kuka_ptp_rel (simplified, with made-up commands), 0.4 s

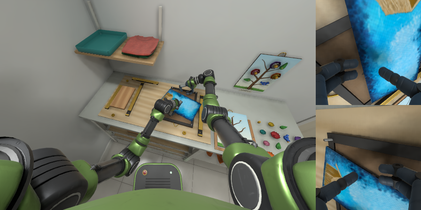R joints 13 47 45 60 -98 87, 722 -226 844, 3 34 -94, -7 -94 -34, 36, tips 0 -27 130, 12 26 131, -12 26 130. L joints -34 12 103 16 -56 163, 538 -136 845, 22 -26 -94, 61 -72 34, 36, tips 0 27 129, 12 -26 131, -12 -26 131. Torso joints 543. Base. Head 0 55. Camera 107 -2 1538, 57 0 -82, 0 -100 0

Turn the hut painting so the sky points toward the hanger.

R: PTP_REL {A1 -0.25, A2 -1.38, A3 1.18, A4 0.00, A5 0.32, A6 -0.05}
R: GRIP(35.7)
L: PTP_REL {A1 -0.01, A2 0.56, A3 -2.30, A4 0.33, A5 1.67, A6 -0.60}
L: GRIP(36.1)
